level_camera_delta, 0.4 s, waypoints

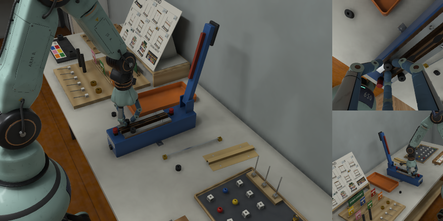R -146 759 906, 0 100 0, 70 0 -71, 26, tips 0 -21 147, 18 10 147, -18 11 146. Base. Camera 863, 0 62 78, 100 0 0

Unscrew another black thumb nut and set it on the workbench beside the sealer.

R500503500500569500476t500508500i494496500m505496501
